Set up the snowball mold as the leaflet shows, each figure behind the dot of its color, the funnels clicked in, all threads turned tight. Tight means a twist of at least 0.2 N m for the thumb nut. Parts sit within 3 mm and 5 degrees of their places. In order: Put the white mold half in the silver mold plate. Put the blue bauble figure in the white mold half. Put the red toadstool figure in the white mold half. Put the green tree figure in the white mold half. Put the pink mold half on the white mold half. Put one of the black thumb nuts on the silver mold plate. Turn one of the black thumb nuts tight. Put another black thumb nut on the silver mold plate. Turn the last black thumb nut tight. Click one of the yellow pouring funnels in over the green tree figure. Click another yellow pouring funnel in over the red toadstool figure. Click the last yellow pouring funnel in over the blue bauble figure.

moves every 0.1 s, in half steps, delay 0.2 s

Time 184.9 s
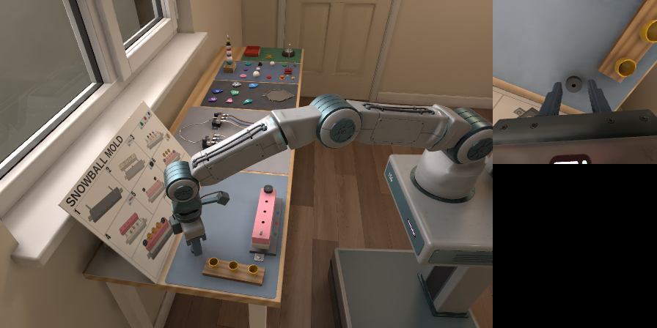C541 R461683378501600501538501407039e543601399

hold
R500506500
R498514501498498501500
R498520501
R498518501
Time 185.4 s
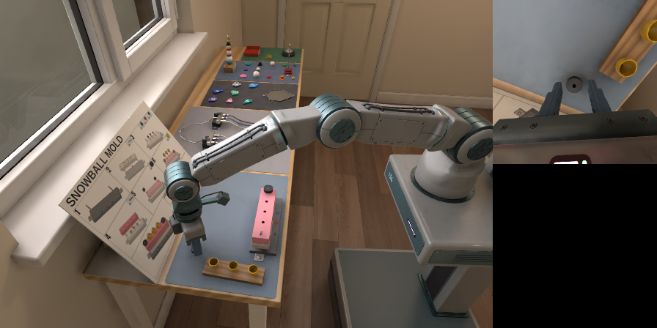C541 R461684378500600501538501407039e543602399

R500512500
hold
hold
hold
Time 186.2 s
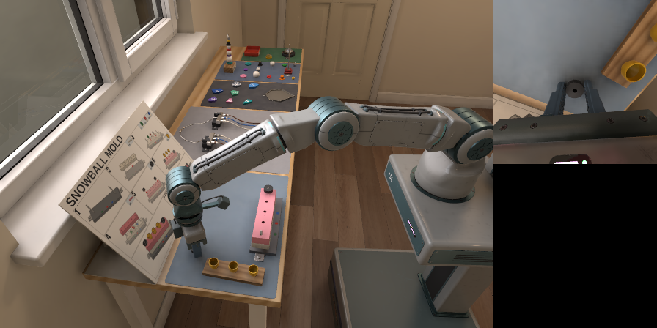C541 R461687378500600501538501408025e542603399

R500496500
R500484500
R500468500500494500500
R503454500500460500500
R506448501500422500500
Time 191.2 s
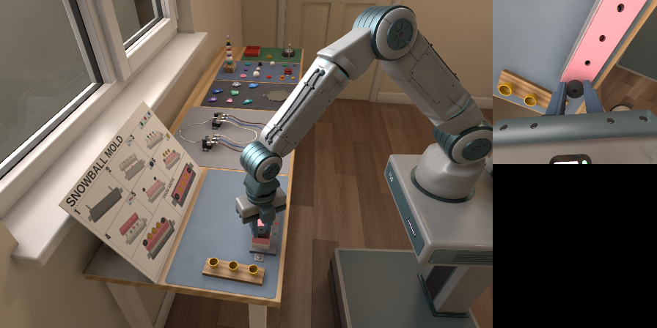C541 R504672380500600500598500520025e565559411

R499504498500612500500
R499504498502612499500
R499504498502612499500
R499504498500614500500
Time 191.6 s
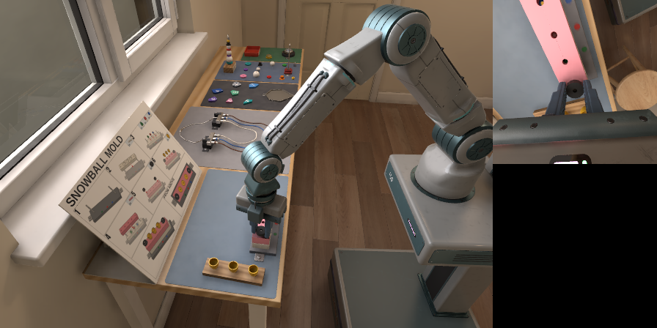C541 R504672380500600501581500441025e568558403

R498504497500614500500
R499504498500612500500
R499504498500612500500
R499504498500612500500
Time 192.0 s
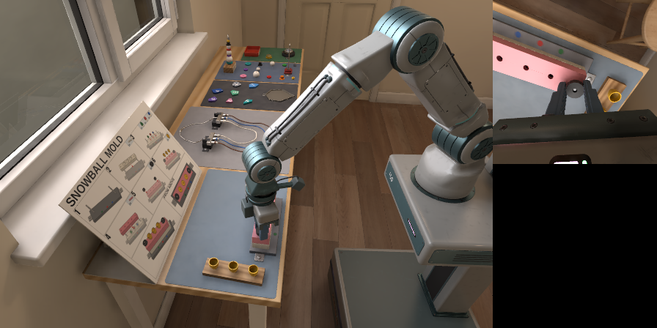C541 R504672380500600501499501400025e570558396

R499504498500612500500
R499504498500612500500
R499504498500612500500
R499506498500614500500
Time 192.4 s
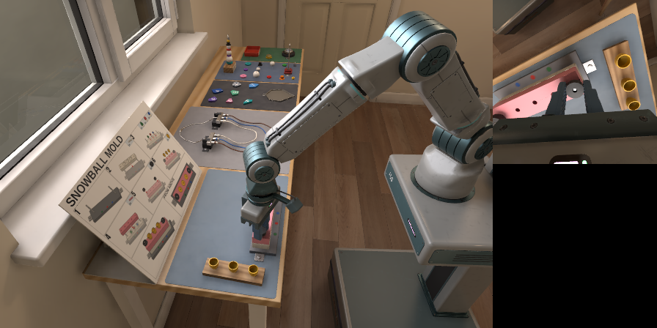C541 R504672380500600501433501426025e572559388

R499506498500614500500
R499506498500612500500
R499506498502612499500
R499506498502612499500
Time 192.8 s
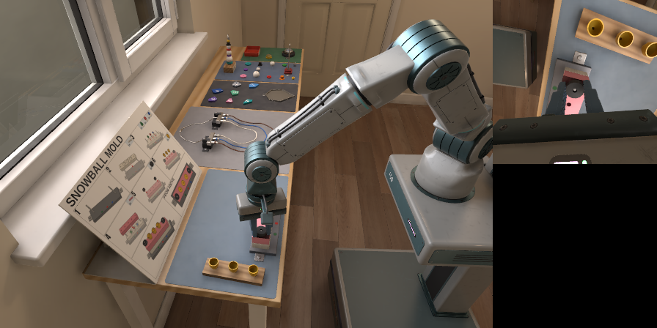C541 R504672380500600500401500511025e575561381

R499506498500612500500
R499506498500612500500
R500506500500612500500
R500506500500606500500
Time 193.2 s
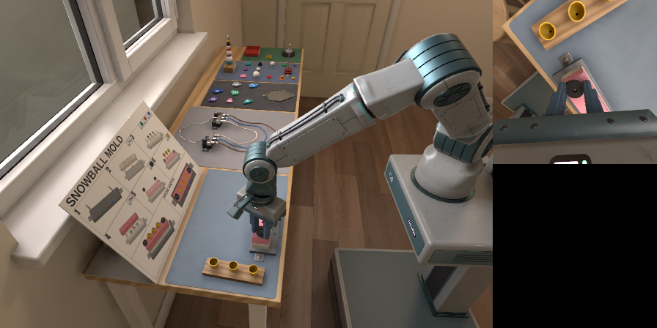C541 R503672380500600500433500575025e577565373

R499506498502566499500
R499506498500524500500
R499506498500504500500
hold
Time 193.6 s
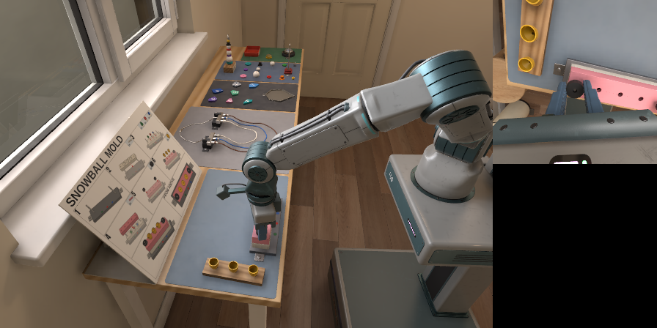C541 R503672380500600501488499599025e578568368

R499506498500500500511
hold
hold
hold
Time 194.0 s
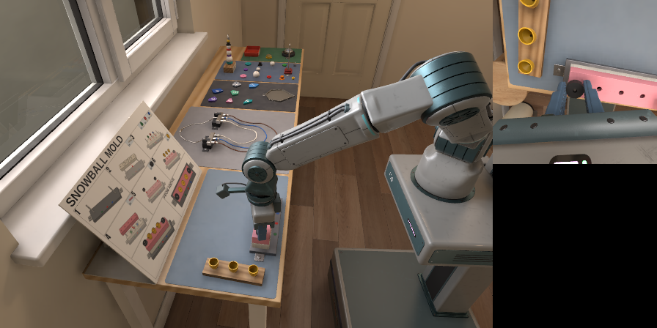C541 R503672380500600501489499599036e578568368

R501500502500492500500
R503500500500452500500
R500500500500410500500e495486524
R500498500500392500500
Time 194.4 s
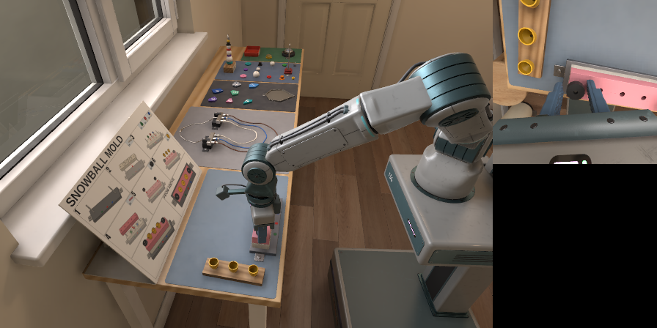C541 R504673380500600501474499597036e577567369

R500498500500388500500
R500498500499388498500
R500500500499388498500
R500500500498388501500
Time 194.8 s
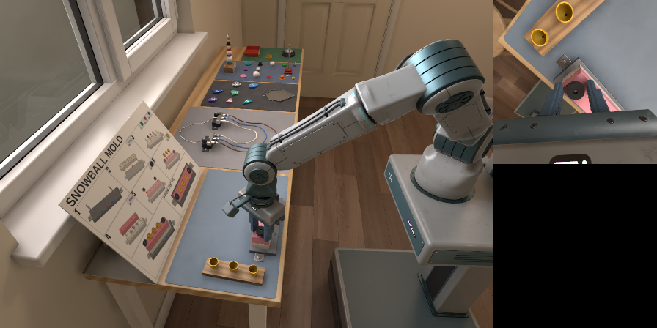C541 R503673380500600501417499556036e575563376

R500498500498388501500
R500498500500388500500
R500500500500388500500
R500500500500390500500
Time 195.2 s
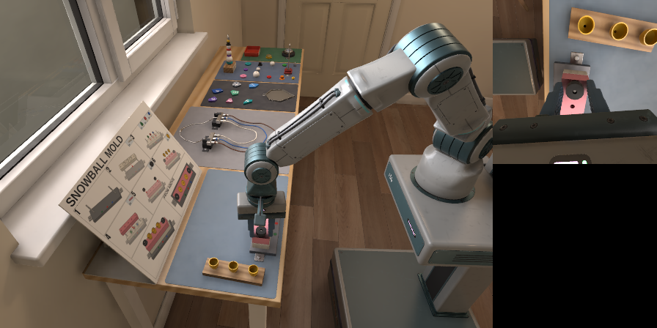C541 R503673380500600501403500476036e573560385

R501498502500390500500
R500498500500388500500
R500500500500388500500
R500500500500388500500
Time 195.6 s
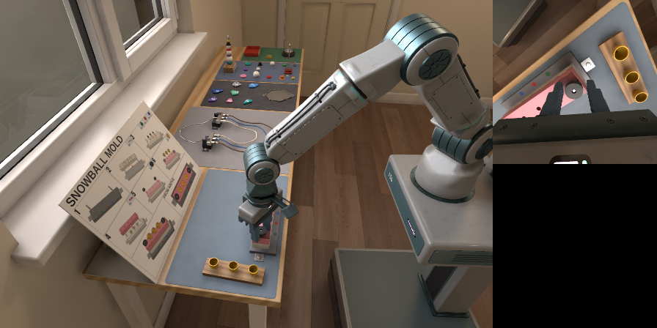C541 R504673380500600501462501407036e571559392

R500500500499388498500
R500500500499388498500
R498500501500388500500
R501500502500388500500
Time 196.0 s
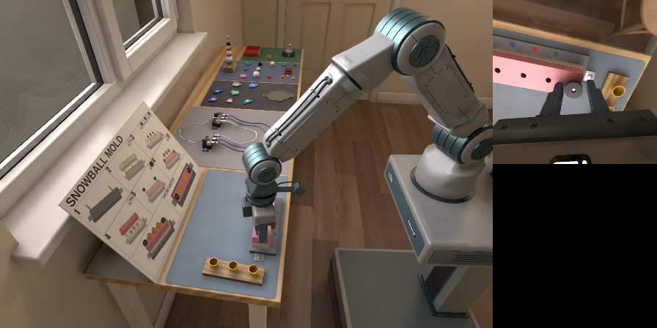C541 R503673380500600501534500406036e569559400

R501500502500388500500
R500500500500390500500
R500500500500390500500
R500498500500388500500
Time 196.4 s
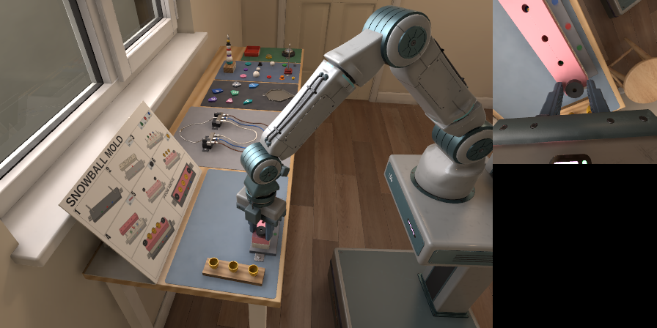C541 R503673380500600501593500463036e566559408

R500498500500388500500
R500500500498388501500
R500500500498388501500e489508531
R500500503500388500500
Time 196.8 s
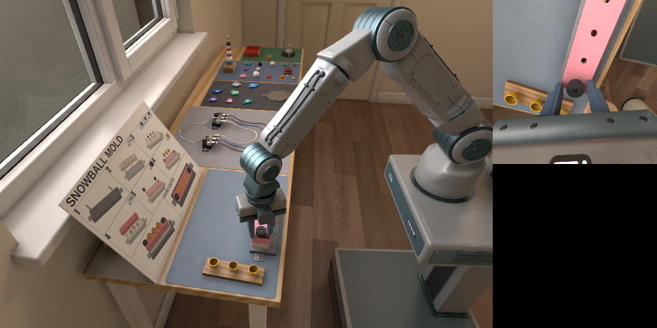C541 R503673380500600501590499544036e564561416

R500500500500388500500
R500500500500388500500
R500498500500388500500
R500500500500388500500
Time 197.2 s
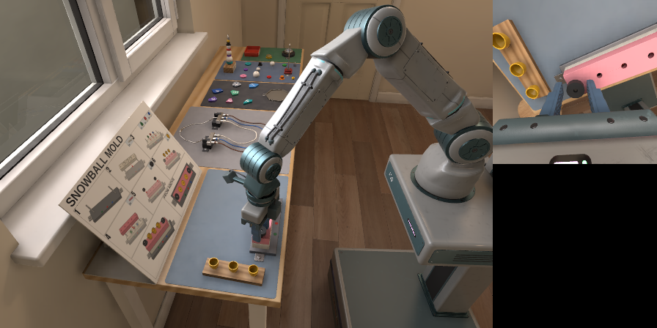C541 R503673380500600501527499596036e561564423

R500500500500396500500
R501500502500436500500
R500500500500478500500
hold
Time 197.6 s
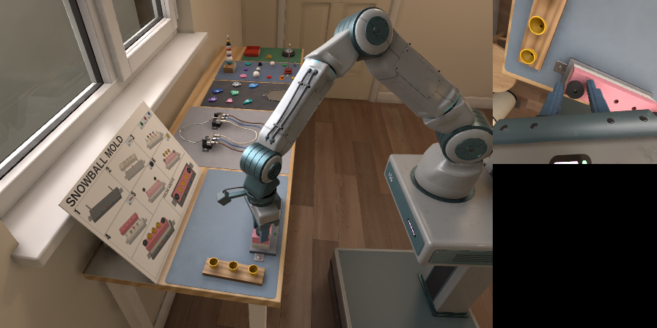C541 R503673380500600501452499588036e559567429

R500500500500500500477
hold
hold
hold
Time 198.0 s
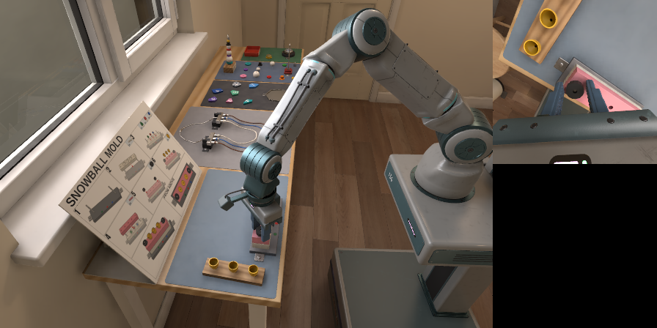C541 R503673380500600501449499586026e559567430

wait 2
R501500502499546498500
R501500502499594498500
R502500499500612500500
R502500499500612500500
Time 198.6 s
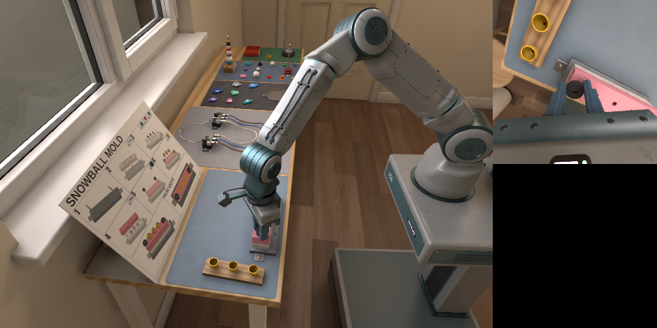C541 R503673380500600501480499598026e560566427

R502500499500612500500
R502500499500612500500
R502500499500612500500
R500500497500612500500
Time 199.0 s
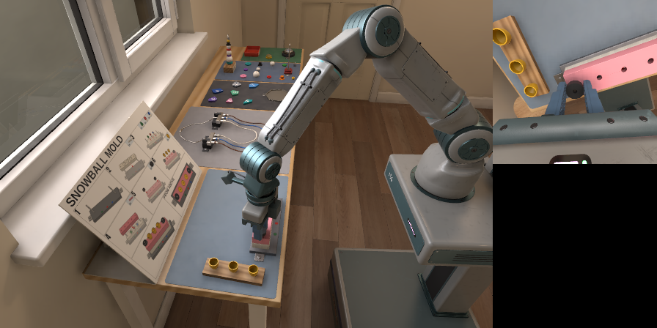C541 R503673380500600501559500581026e563562419

R500500497500612500500
R500500497500612500500
R500500497500612500500
R499500496500612500500
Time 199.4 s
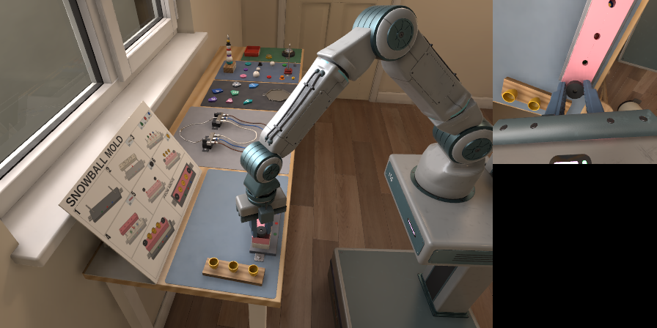C541 R504673381500600501600500510026e565559411

R499502496500612500500
R499502496500612500500
R498502497500612500500
R498502497500612500500
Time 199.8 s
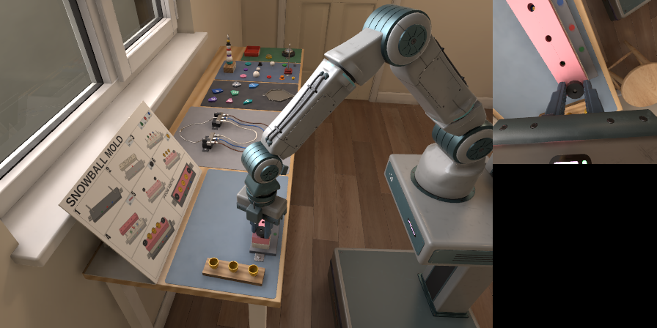C541 R504673381500600501574501432026e568558404

R498502497500612500500
R498502497500612500500
R498502497500612500500
R498502497500612500500
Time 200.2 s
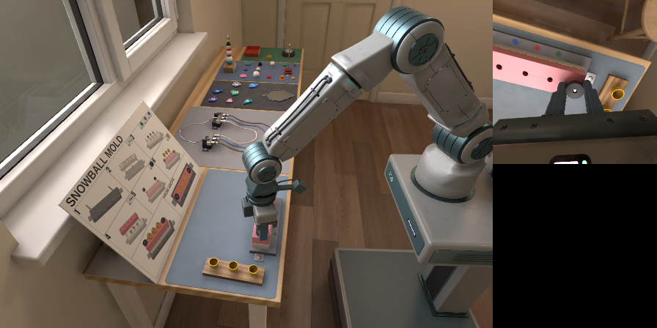C541 R504673380500600501489501401026e570558396

R496502498500612500500
R497502500500612500500
R497502500500612500500
R497502500500612500500e513512455
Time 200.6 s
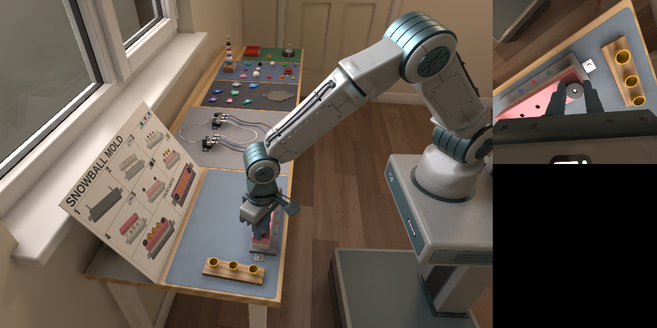C541 R504672380500600500425501434026e572559389

R499502498502612499500
R500502500502612499500
R500504500502612499500
R500504500502612499500
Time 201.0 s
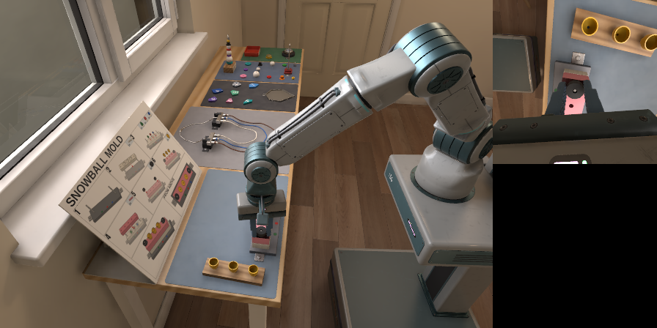C541 R504672380500600500401500511026e575562380

R500504500502612499500
R501504502500612500500
R501504502500612500500
R503504500502604499500
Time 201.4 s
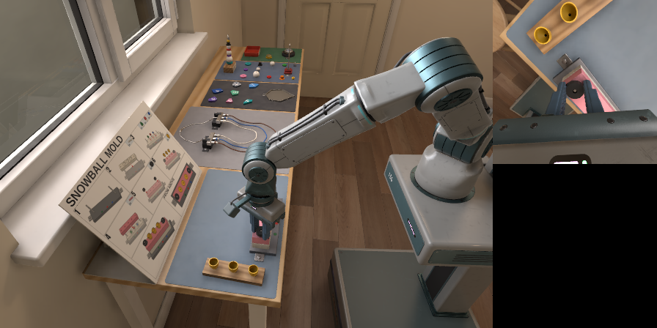C541 R503672380500600500442500581026e577565372

R502504499502566499500
R502504499502524499500
hold
hold
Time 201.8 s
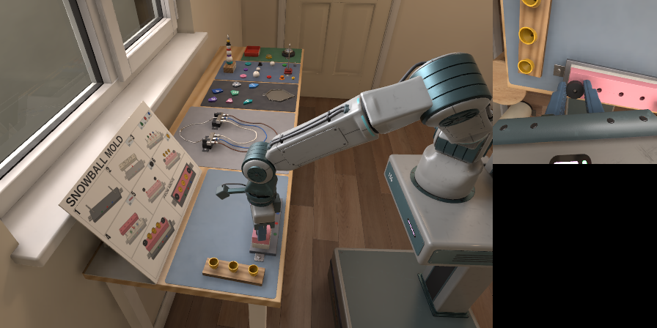C541 R503672380500600500489500599026e578568367

R502504499500498500510
hold
hold
R501500502
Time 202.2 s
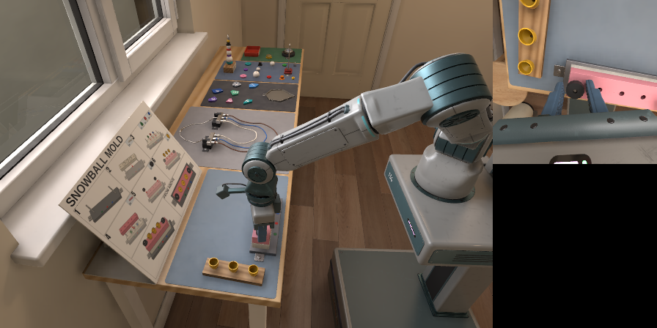C541 R503673380499600500488500599036e578568367

R501500502500492500500
R501500502500454500500
R500500500500412500500
R498498501500392500500
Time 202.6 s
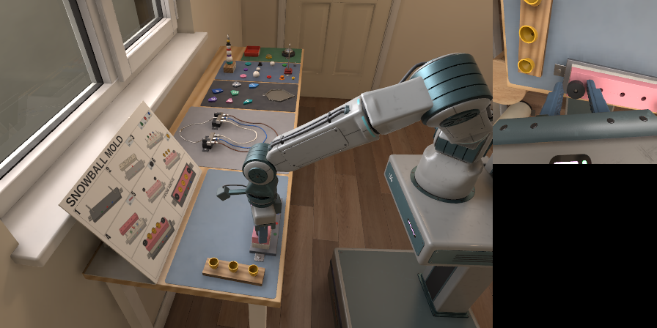C541 R504673380500600501466499594036e578567369

R500498500500388500500
R500498500500388500500
R500498500500388500500
R500500500500388500500
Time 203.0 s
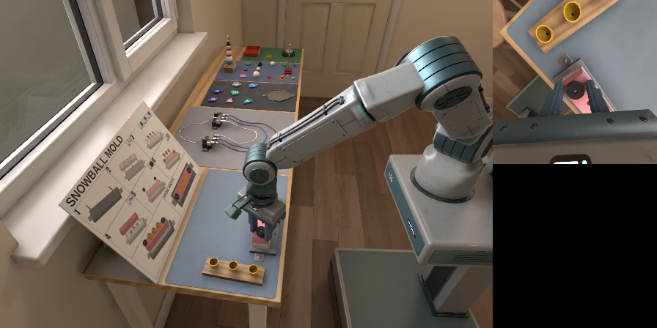C541 R504673380500600501412500547036e576563377

R500500500500388500500
R500500500499388498500
R498498501500388500500
R501498502500388500500
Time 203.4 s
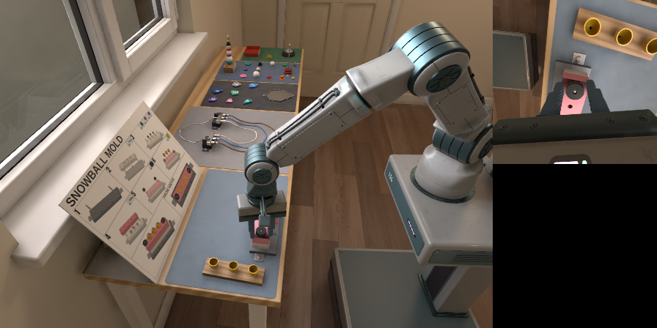C541 R503673380500600501410501456036e573561385

R503498500500388500500
R500500500499390498500
R498500501499388498500
R500500500500388500500
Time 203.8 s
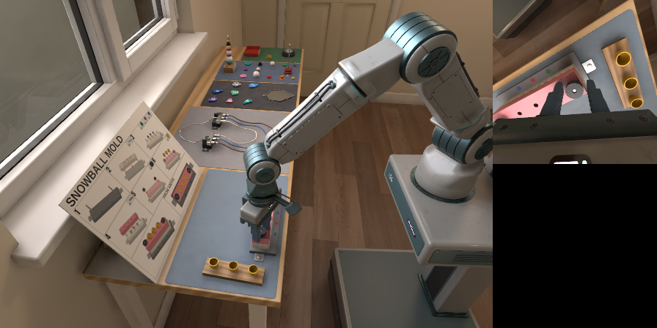C541 R504673380500600501472501404036e571559393

R500498500498388501500
R500500500500388500500
R498500501500388500500
R500500500500390500500
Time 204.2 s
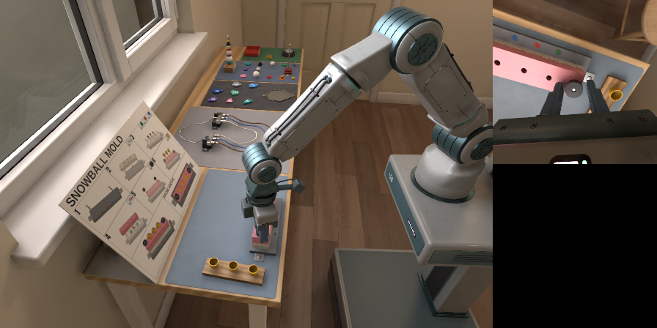C541 R503673380500600501544501410036e569558400

R501500502500390500500
R501500502500388500500
R500500500500388500500e492504529
R500498500500388500500
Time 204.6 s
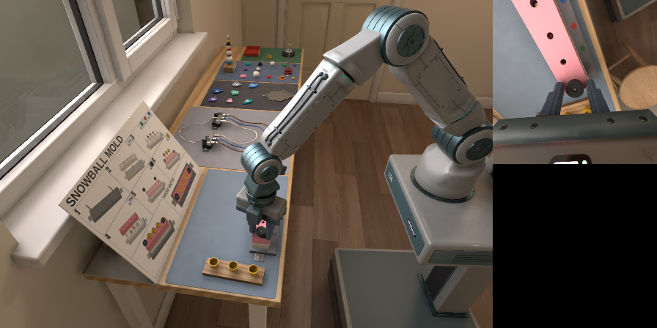C541 R504673380500600501596500472036e566559408

R500498500500388500500
R500500500500388500500
R500500500500388500500
R500500500500388500500
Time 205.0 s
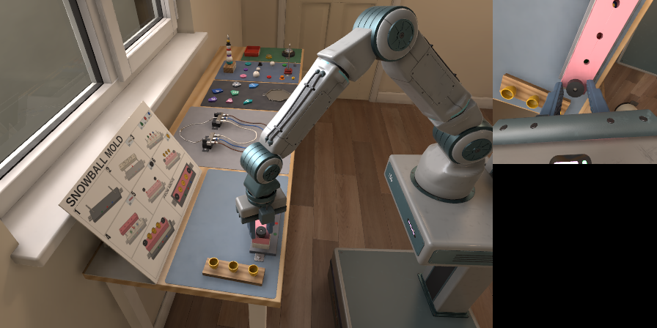C541 R504673380500600501585499553036e564561415

R500500500500388500500
R500500500500390500500
R500500500500390500500
R501498502499388498500
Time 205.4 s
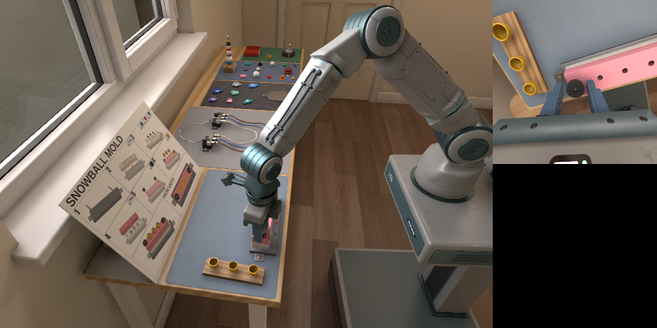C541 R503673380500600501518499598036e561564423

R500500500499396498500
R498500501500434500500
hold
hold
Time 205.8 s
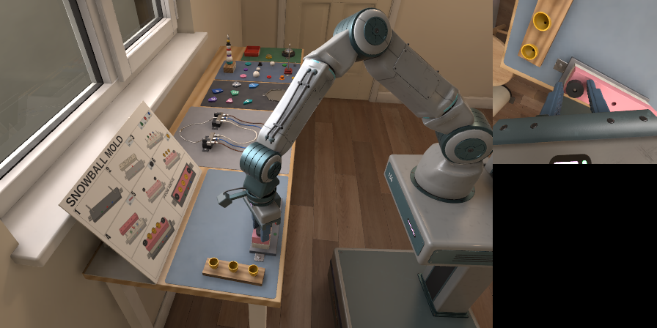C541 R503673380500600501450499587036e559567430

R500500500500500500477
hold
hold
hold
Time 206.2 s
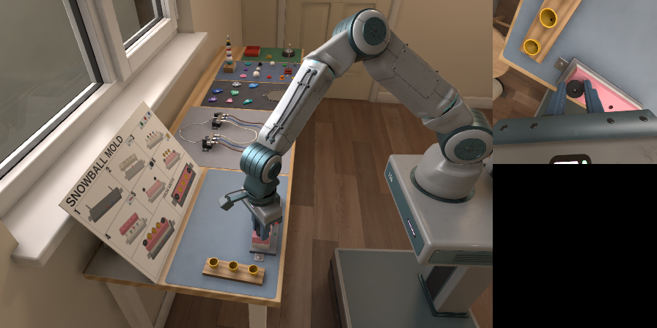C541 R503673380500600501449499586026e559567430

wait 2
R500500500500548500500
R500500500500594500500
R500500500500610500500
R500500500500610500500
R500500500500612500500
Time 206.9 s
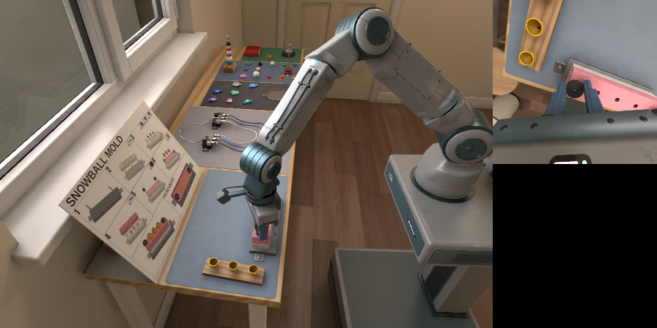C541 R503673380500600501501499600026e560565425

R499500498500612500500
R499500498500612500500
R499500498500612500500
R499502498501612502500
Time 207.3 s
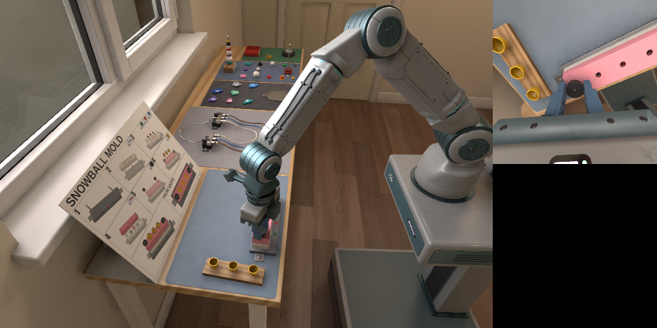C541 R503673380500600500567499574026e563561417

R499502498501612502500
R499502498500612500500
R498502497500612500500
R498502497500612500500
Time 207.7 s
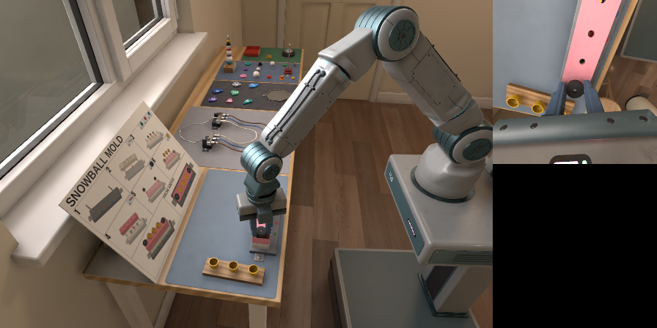C541 R504673381500600501600500499026e566559410

R498502497500612500500
R498502497500612500500
R498502497500612500500
R498502497500612500500
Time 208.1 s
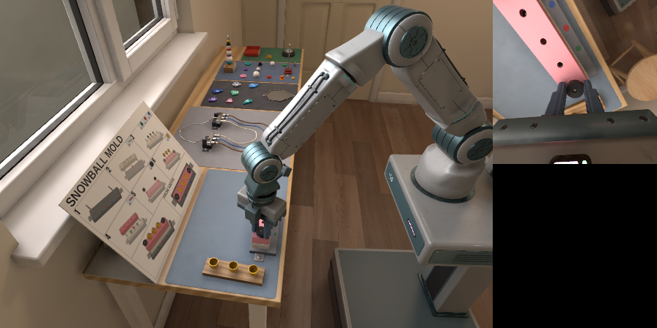C541 R504673380500600501566501425026e568558402

R498502497500612500500
R496502498500612500500
R496502498500612500500
R496502498501612502500
